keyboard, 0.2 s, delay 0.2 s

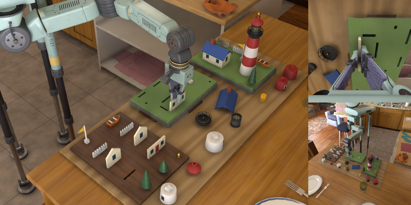R 84 918 1025, 0 100 0, -75 0 66, 6. Base. Camera 996, 0 68 74, 100 0 0

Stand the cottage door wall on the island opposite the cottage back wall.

> z11
